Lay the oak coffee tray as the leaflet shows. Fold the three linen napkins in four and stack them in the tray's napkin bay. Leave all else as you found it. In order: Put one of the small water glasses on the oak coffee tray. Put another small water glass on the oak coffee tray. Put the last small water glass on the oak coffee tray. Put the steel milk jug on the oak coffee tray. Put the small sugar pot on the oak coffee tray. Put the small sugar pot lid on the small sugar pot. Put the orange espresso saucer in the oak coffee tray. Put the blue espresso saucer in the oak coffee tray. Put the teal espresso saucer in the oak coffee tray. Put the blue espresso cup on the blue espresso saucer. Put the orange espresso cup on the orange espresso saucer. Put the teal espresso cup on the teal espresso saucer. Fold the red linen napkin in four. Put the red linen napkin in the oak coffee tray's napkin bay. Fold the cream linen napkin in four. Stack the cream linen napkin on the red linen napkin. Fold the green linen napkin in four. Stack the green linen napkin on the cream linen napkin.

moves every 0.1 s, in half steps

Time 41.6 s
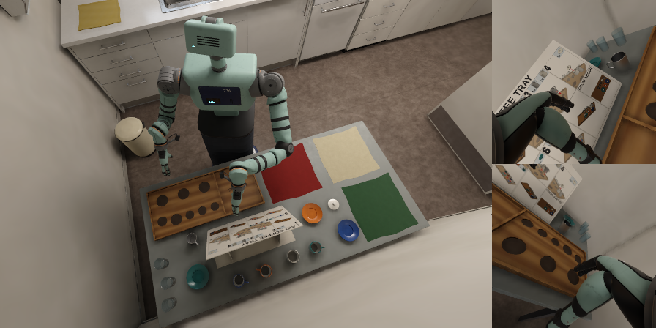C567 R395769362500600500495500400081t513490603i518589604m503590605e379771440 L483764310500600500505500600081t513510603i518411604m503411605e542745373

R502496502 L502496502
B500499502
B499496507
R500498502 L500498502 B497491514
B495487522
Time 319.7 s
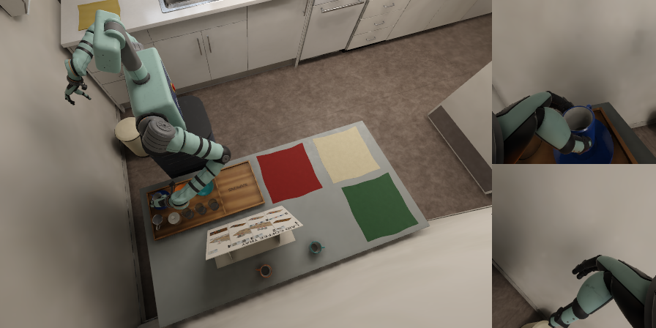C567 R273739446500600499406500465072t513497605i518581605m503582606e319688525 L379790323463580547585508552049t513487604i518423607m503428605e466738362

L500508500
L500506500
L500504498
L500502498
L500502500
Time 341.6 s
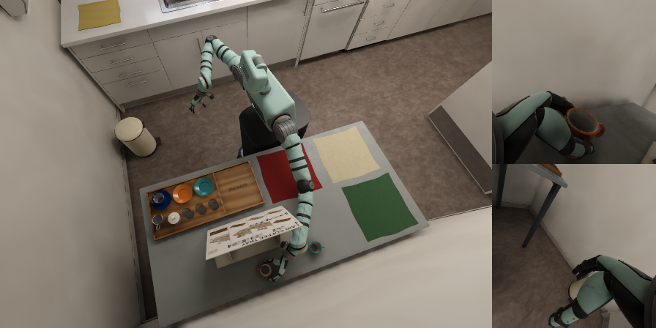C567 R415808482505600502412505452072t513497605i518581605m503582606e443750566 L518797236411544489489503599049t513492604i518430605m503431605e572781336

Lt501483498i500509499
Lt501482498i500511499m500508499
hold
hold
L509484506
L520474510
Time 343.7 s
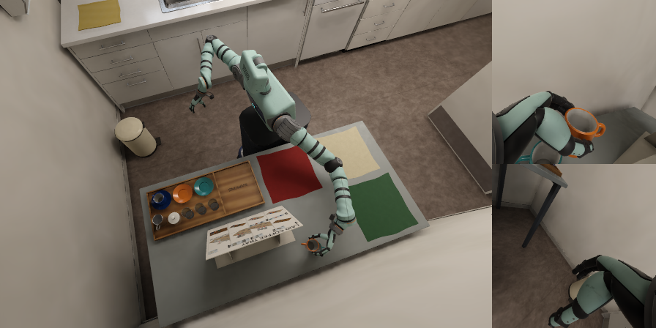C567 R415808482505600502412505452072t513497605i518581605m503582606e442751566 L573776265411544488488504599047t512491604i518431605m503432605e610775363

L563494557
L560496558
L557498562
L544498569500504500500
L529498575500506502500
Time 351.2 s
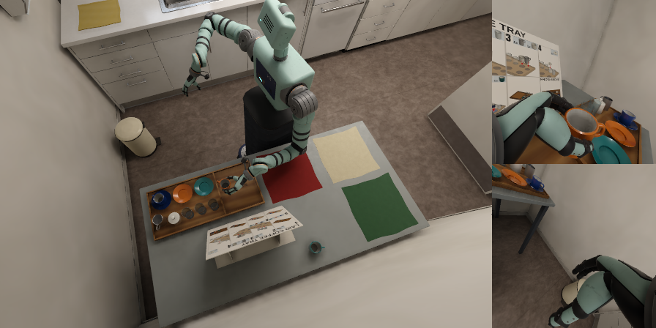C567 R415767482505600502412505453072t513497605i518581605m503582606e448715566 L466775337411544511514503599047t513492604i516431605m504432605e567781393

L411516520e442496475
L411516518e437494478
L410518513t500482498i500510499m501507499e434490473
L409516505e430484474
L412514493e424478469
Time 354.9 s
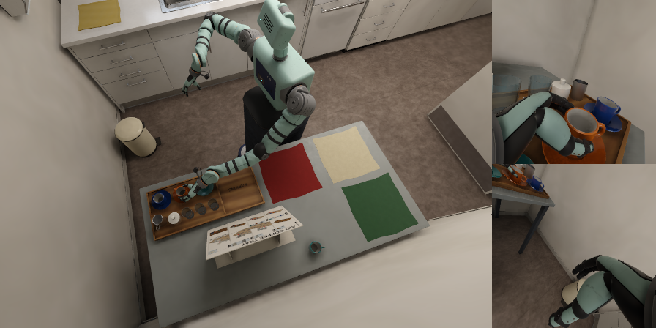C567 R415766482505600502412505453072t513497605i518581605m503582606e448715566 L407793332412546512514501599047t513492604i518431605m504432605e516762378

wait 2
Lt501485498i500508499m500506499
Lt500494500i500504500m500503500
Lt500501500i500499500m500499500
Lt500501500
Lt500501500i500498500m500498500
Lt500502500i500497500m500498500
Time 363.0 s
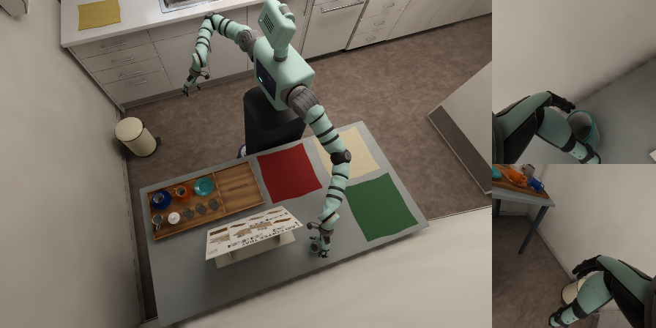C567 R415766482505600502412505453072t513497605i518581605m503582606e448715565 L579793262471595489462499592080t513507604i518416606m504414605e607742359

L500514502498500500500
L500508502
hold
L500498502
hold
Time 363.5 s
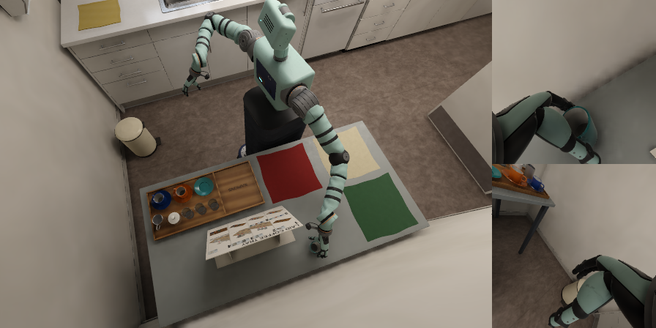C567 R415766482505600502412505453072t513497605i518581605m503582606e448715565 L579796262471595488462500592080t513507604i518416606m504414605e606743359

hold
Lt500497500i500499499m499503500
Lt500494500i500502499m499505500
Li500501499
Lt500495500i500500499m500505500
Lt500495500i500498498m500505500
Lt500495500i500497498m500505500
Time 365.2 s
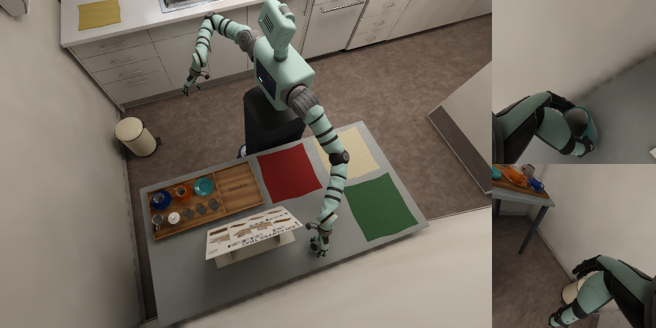C567 R415766482505600502412505453072t513497605i518581605m503582606e448715565 L579796262471595488462500592054t513490605i518417606m503429605e606743359

hold
Lt500486498i500507501m501510499
Lm501511498
hold
Li500502500
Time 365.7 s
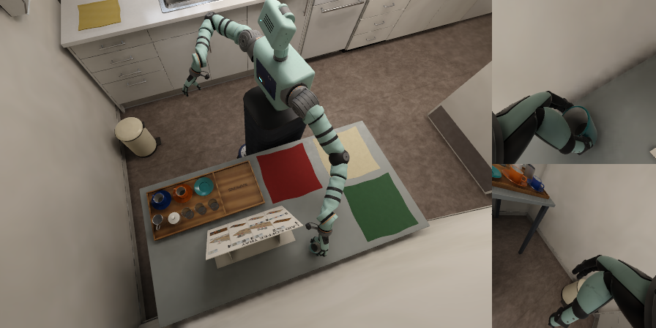C567 R415766482505600502412505453072t513497605i518581605m503582606e448715565 L579796262471595488462500592049t514488605i518424607m504429605e606744359

L502494502
L503480505
L506462511
L508450524500504500500
L507444540500510500500
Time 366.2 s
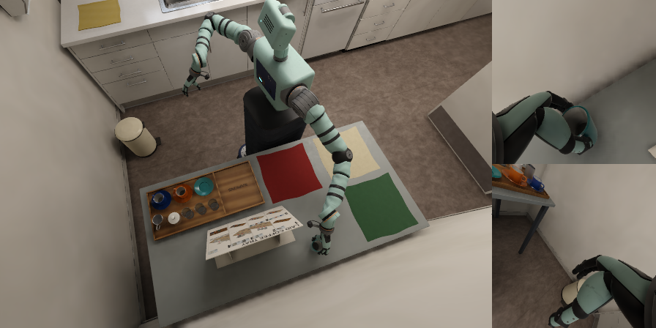C567 R415766482505600502412505453072t513497605i518581605m503582606e448715565 L580790265471595488463500593049t514488605i518424607m504429605e610741361

L504454564500520500500
L500468584500530500500
L498474595502534500500
L498474597502534500500
L498476597500536502500
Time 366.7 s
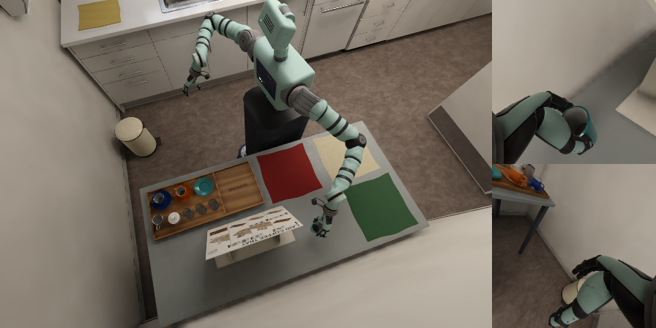C567 R415766482505600502412505453072t513497605i518581605m503582606e448715565 L580781287470595496488501599049t514488605i518424607m504429605e626734377

L498478597502536502500
L495478593502534500500e527500570
L486478585502534500500e512528567
L467482569502536502500t498486497e504520542
L447484553502536502500e497516514
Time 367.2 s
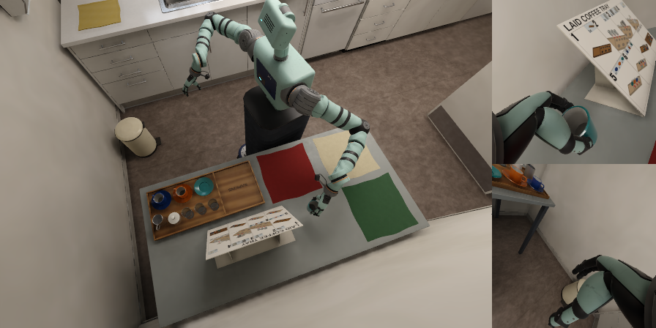C567 R416766482505600502412505453072t513497605i518581605m503582606e448715565 L576776311470595505520501598049t514487604i518424607m504429605e632735394

L437486543502536500500e491520496
L434486538502536500500e490512486
L430486536502536500500
L432486538500536500500
L431486540500536502500t500486498
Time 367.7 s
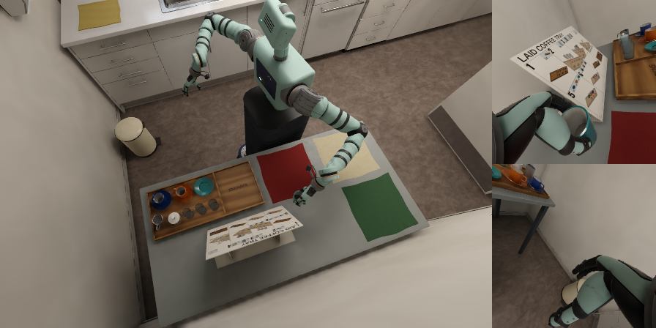C567 R415766482505600502412505453072t513497605i518581605m503582606e448715565 L558773322474595515551500586049t512487604i518424607m504428605e630736390

L432484538502534502500
L441486532502530500500
L452490526500524500500
L461492521500518502500
L475492516500514502500
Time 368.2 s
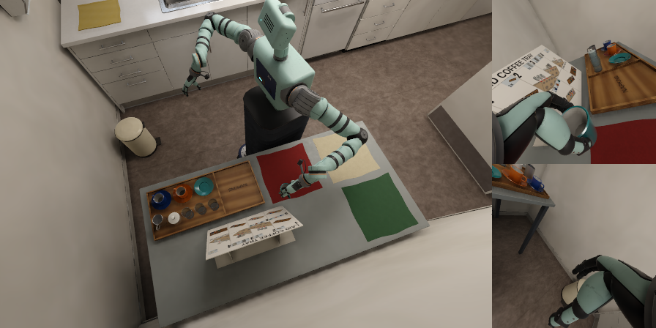C567 R415766482505600502412505453072t513497605i518581605m503582606e448715565 L543771330478595522571500570049t512487604i518424607m504428605e628735381

L488494508e493506493
hold
Lt501486498i500501500
hold
L500496500 B501500500
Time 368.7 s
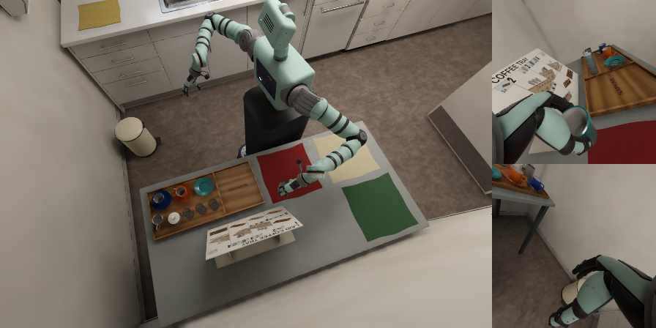C567 R415766482505600502412505453072t513497605i518581605m503582606e448715565 L542771331479595522574501568049t513487604i518424607m504428605e627735381

B507499500
B518497500
L494498499 B531495501
B543493501
B551491500
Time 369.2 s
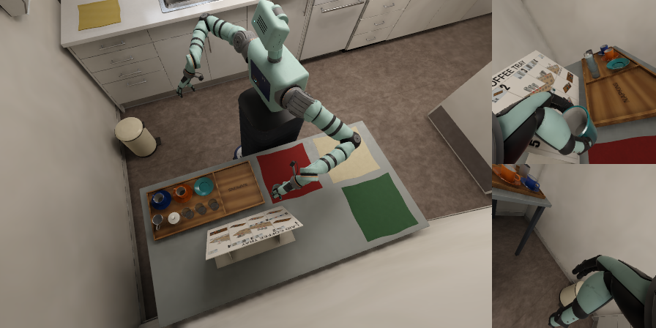C567 R404766478504600502412504452072t513497605i518581605m503582606e435715561 L531770327478595522573501568048t513487604i518424607m504428605e614735376

B557491500
B560490501
B560490501
B556491501
B549492501
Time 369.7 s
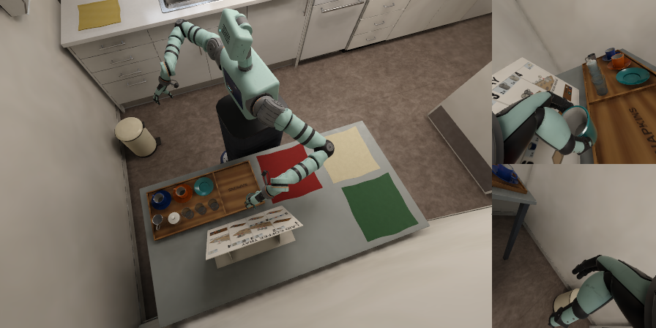C567 R372767466505600502412505452072t513497605i518581605m503582606e404715550 L499770316479595522573500568048t513487604i518424607m504428605e584735366

B540493500
B530495500
B517498500
hold
hold
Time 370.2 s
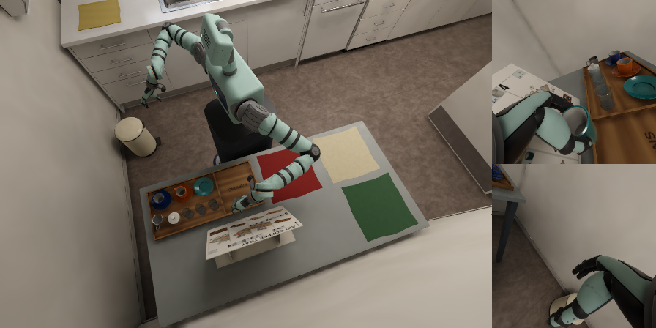C567 R358767461505600502412505452072t513497605i518581605m503582606e391714546 L486770311479595522573500568048t513487604i518424607m504428605e572735362

hold
hold
hold
hold
hold
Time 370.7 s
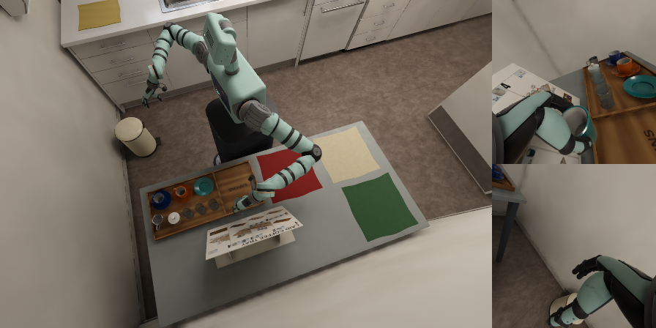C567 R359766461505600502412505452072t513497605i518581605m503582606e391715545 L486770311479595522573501568048t513487604i518424607m504428605e571735361

hold
hold
L497496506500506500500
L490496510500514500500
L483498513500520500500
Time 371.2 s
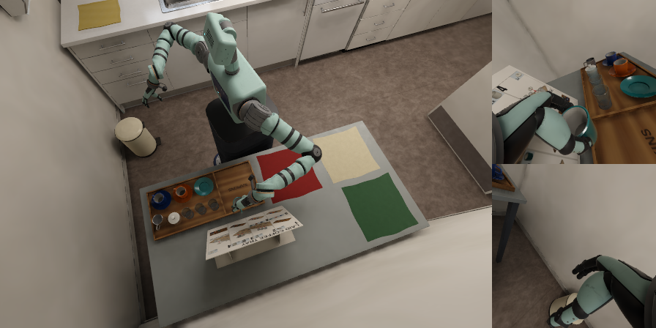C567 R360766462505600502412505452072t513497605i518581605m503582606e391715545 L486770313480595523577501564048t513487604i518424607m504428605e571735360

L479498516500526500500
L476496520500530500500
L475496522500534500500
L473496523500536500500
L473496523500534502500
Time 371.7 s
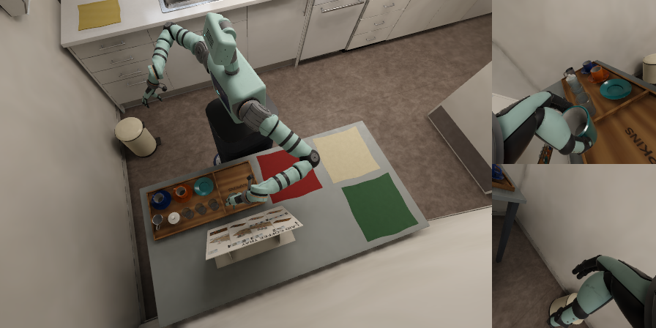C567 R359766462505600502412505452072t513497605i518581605m503582606e391715545 L479771318488595528592500539048t513487604i518424607m504428605e567734353

L473496523500534502500
L473496525500536500500
L473496525500536500500
L473496523500534500500e471504468
L473496523500534500500
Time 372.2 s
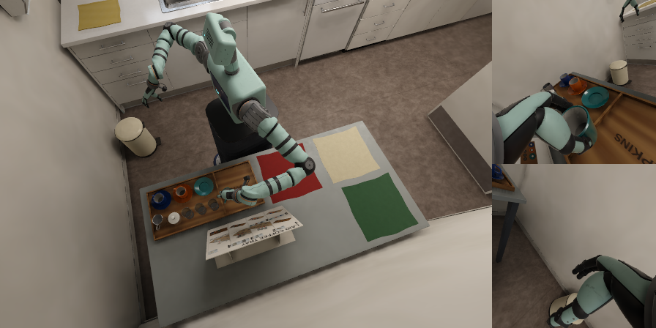C567 R359766462505600502412505452072t513497605i518581605m503582606e391715545 L472771325497595530600501506048t513487604i518424607m504428605e561734344

L473496523500534500500
L473496523502534500500
L473496525502536500500
L473496525500536502500
L475496524500534502500
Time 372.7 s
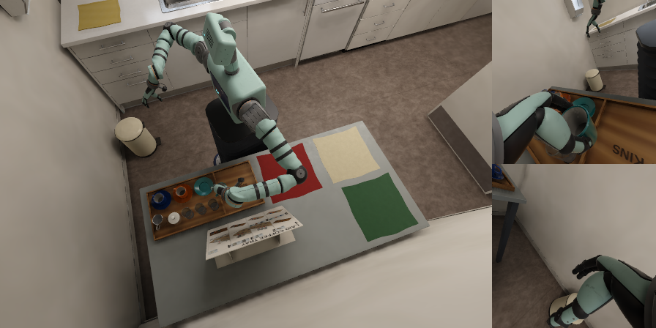C567 R359766462505600502412505452072t513497605i518581605m503582606e391715545 L464771331508595529596501472048t513487604i518424607m504428605e551733334

L473496523500534500500
L472498521500534500500
L473498515500534502500
L473500513500534502500
L471502513500534500500
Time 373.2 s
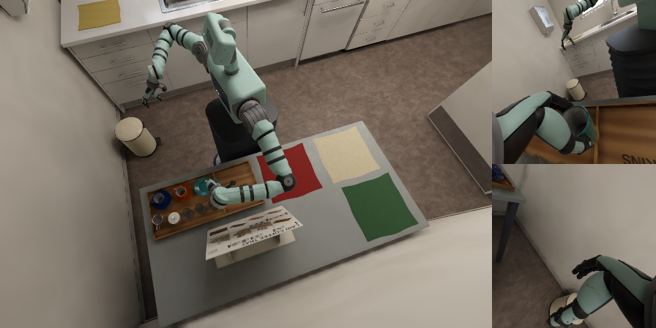C567 R359766461505600502412505452072t513497605i518581605m503582606e391715545 L456771336517595525581501442048t513487604i518424607m504428605e537733326

L471502513500534500500
L471500513500536500500
L471500513500536502500
L471502513500534502500
L471502513500534500500
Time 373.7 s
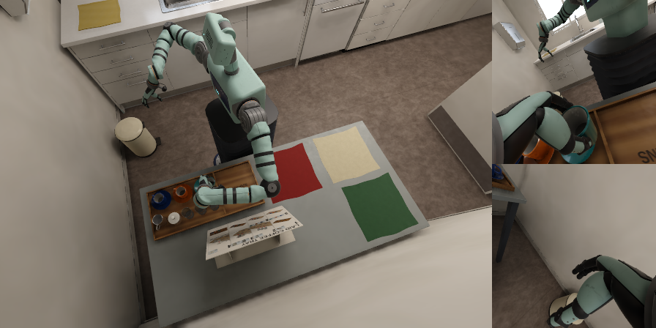C567 R359766462505600502412505452072t513497605i518581605m503582606e391715545 L448773339524595518557501418048t513487604i518424607m504428605e520735320

L473500513500534500500
L473500513500534502500
L471502513498534502500
L471504513498534500500
L473508513500534500500
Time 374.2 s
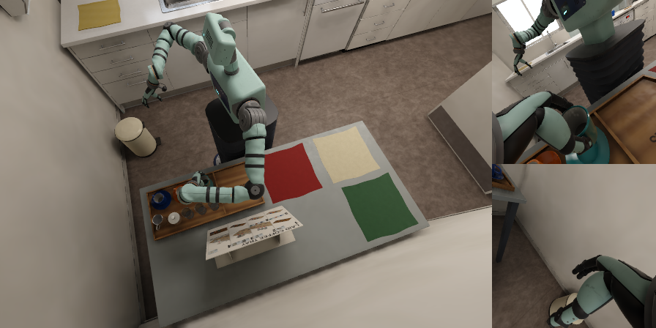C567 R359766462505600502412505452072t513497605i518581605m503582606e391715545 L440775342529595509527501404048t513487604i518424607m504428605e503736319

L476516510500532502500e445516510
L484530507500526502500
L491542504500520500500
L496540501500514500500
L498530500500510502500
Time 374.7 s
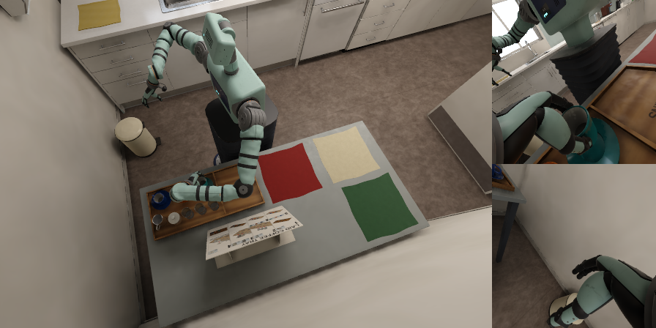C567 R359766462505600502412505452072t513497605i518581605m503582606e391715546 L435784343531595503504501400048t513487604i518424607m504428605e492742322

L500514500
hold
hold
L502498500
hold
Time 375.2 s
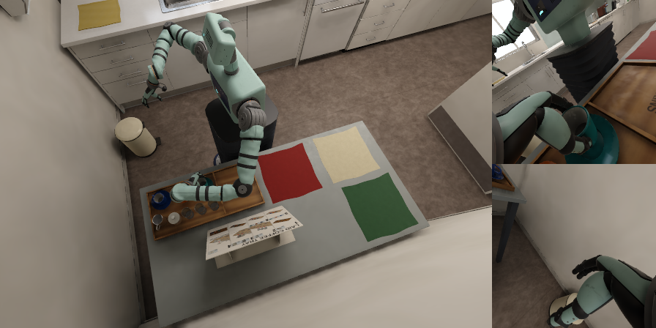C567 R359766462505600502412505452072t513497605i518581605m503582606e391715546 L435786343530595502502501400048t513487604i518424607m504428605e492743323

L500498500500502500500i501500500m499511498
L499502496500504500500
L501504496500504500500
L502506498
L502508500
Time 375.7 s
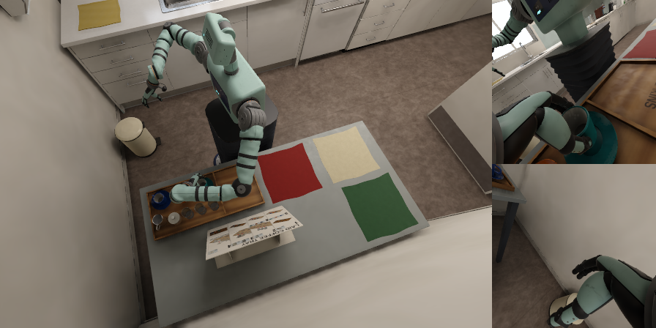C567 R359766462505600502412505452072t513497605i518581605m503582606e391715546 L435788342530595501500501400049t514487604i519423607m502428605e490743324

L502508500
L502508500
L502508500
L502508502
L502506502t499487498
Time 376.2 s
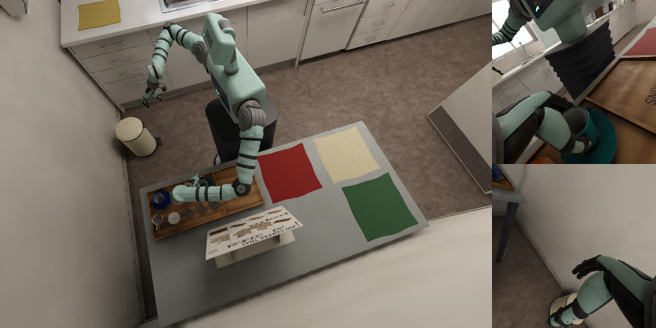C567 R359766462505600502412505452072t513497605i518581605m503582606e391715546 L435791342530595501500501400049t514487604i519423607m502428605e490745325

L502504500
L502502500
L502502500
L502502500
L502502500
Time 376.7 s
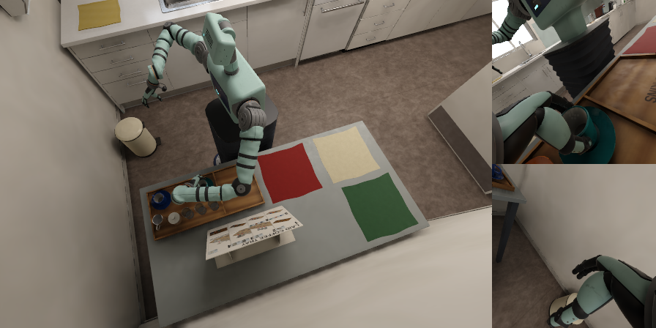C567 R359766462505600502412505452072t513497605i518581605m503582606e391715546 L435793342530595501500501400049t514487604i519423607m502428605e490746325

hold
L502502500
hold
L502496500t498487499i499501501m502511499
hold
hold
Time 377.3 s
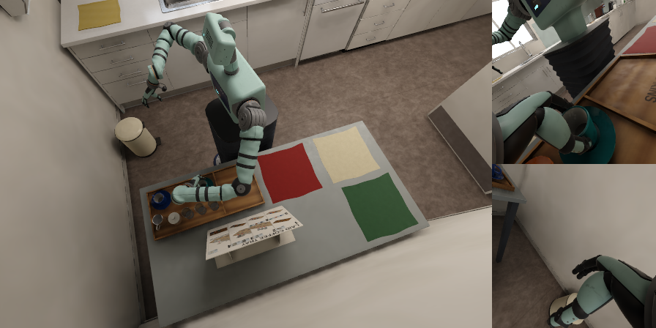C567 R359766462505600502412505452072t513497605i518581605m503582606e391715546 L435793342530595501500501400050t513488605i519421607m503429605e490746325

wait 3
L502500500t499488498m501508499
Lt500495499i500501500m500503499
Lt500501500i500499500m500499500
Lt500501500
Lt500501500i500498499m500498500
Lt500502500m500498500
Lt500505500m500495500
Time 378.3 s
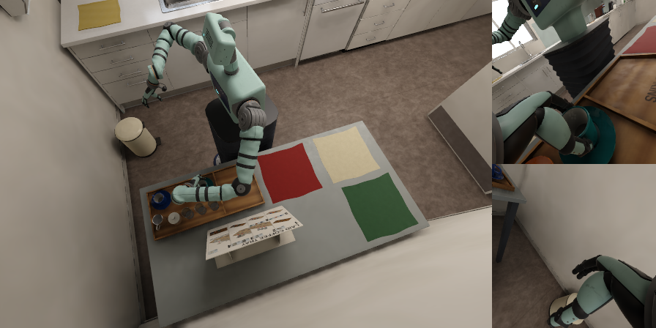C567 R359766462505600502412505452072t513497605i518581605m503582606e391715546 L435793342530595501500501400055t513491605i519421607m503427605e490746325

Lt500517499i499494498m500488500
Lt500518499i499490497m500488500
Lt500512499i499487496
Li500491498
hold
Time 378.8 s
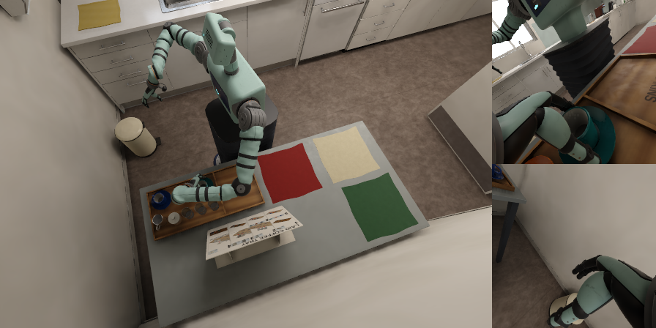C567 R359766462505600502412505452072t513497605i518581605m503582606e391715546 L435793342530595501500501400081t513508604i518412605m503414605e490746325

hold
Lt500499500
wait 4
L504498501i500502501
Li500503501
Li500504501
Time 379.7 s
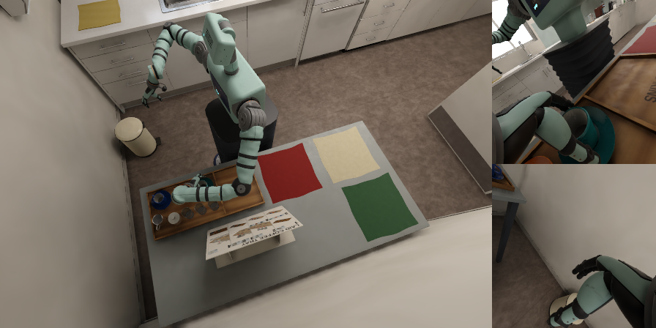C567 R359766462505600502412505452072t513497605i518581605m503582606e391715546 L435793342530595501500501400081t513507604i518412604m503414605e490746325

hold
hold
L502482500
L502464500
L502448500
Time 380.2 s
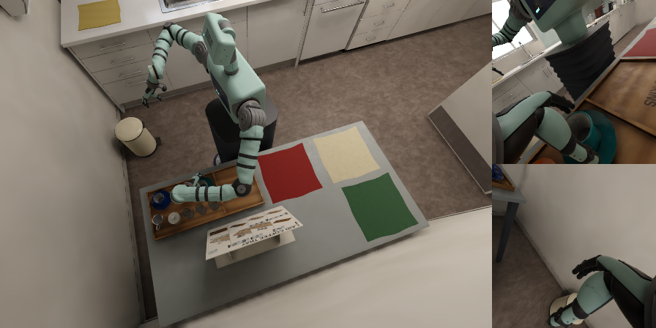C567 R359766462505600502412505452072t513497605i518581605m503582606e391715546 L435788342530595501499501400080t513506604i518415605m503414605e491744324

L502436502500496500500
L499444504500488502500
L495456507499478504500
L494468509497470504500
L494474511499468506500
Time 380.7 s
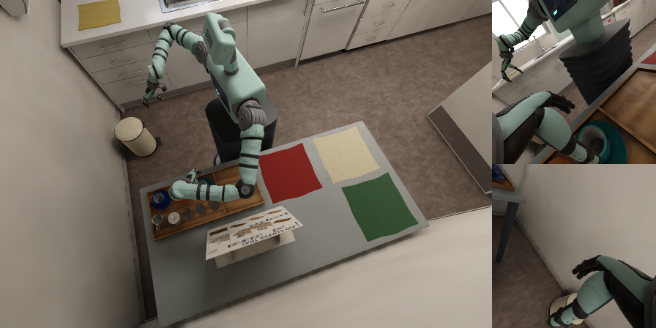C567 R359766462505600502412505452072t513497605i518581605m503582606e391715546 L433776344527596504518499402080t513506604i518415605m503414605e494738320

L494478511499466506500e526512503
L491478513499466506500
L491478513499468508500
L493480513497466506500
L491488515497466504500
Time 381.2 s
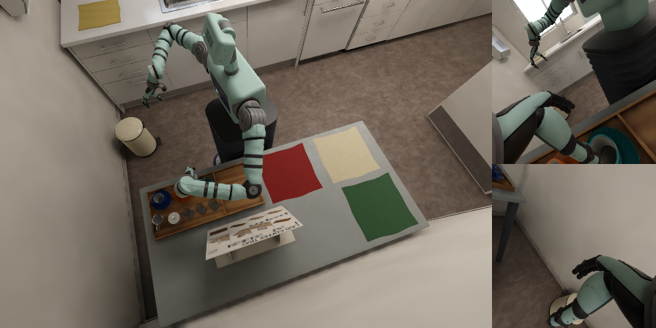C567 R359766462505600502412505452072t513497605i518581605m503582606e391715546 L430771347519598509549499413080t513506604i518415605m503414605e502740320

L487492514495468503500
L487494514495466503500
L487496516495466503500
L487498516495466503500
L487496516496466501500e507514507
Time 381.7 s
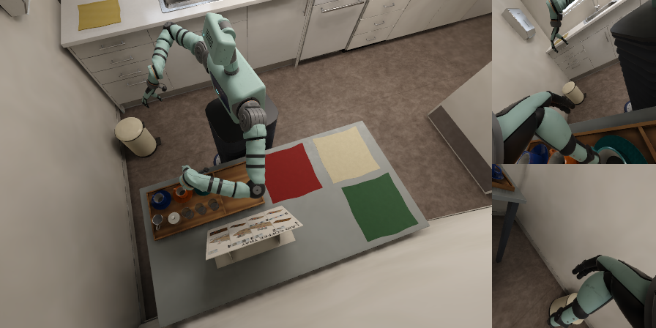C567 R359766462505600502412505452072t513497605i518581605m503582606e391715546 L426770351514599510574496433080t513506604i518415605m503414605e506741321

L487496516496468501500
L486496518495468503500
L486498518495466503500
L487498516495466503500
L487496516496466501500
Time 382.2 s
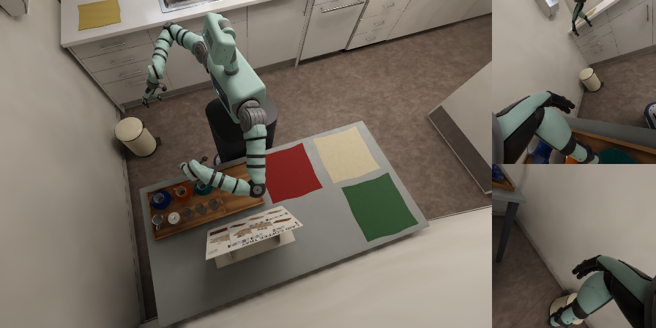C567 R359766462505600502412505452072t513497605i518581605m503582606e391715545 L421770355509599509592495461080t513506604i518415605m503414605e507744323

L487496516496468501500
L485496515493468503500
L485496515493466503500
L487496516496466501500e480514508
L489498516496466501500
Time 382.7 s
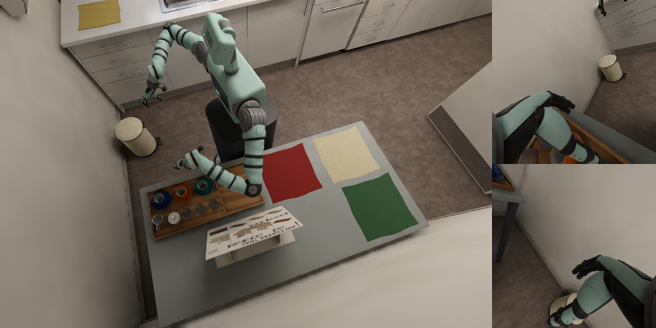C567 R359766462505600502412505452072t513497605i518581605m503582606e391715545 L417770359506600507600495492080t513506604i518415605m503414605e502746324

L487496516493466503500
L487496516493468503500
L487498516496468501500
L485496515496466501500
L484496517496466501500
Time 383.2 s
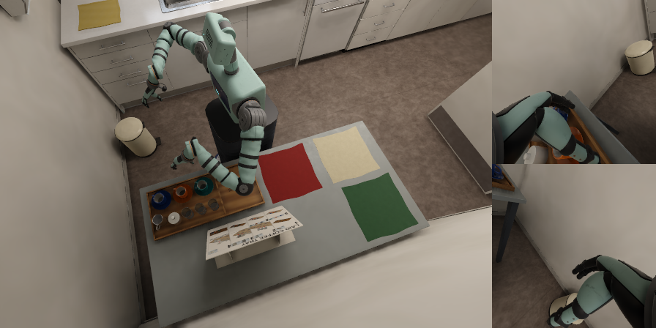C567 R359766462505600502412505452072t513497605i518581605m503582606e391715545 L412770364502600503597497525080t513506604i518415605m503414605e493748326

L487496516496468501500
L489496514495472503500
L492496511495476503500
L494496509496482501500
L497496506498488500500
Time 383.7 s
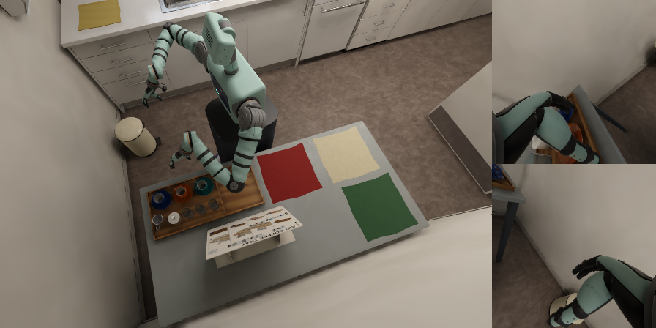C567 R359766462505600502412505452072t513497605i518581605m503582606e391715546 L409769367500600500589500546080t513506604i518415605m503414605e483750330

L500498502500494500500
hold
hold
B500500501
B498500507
B494501519
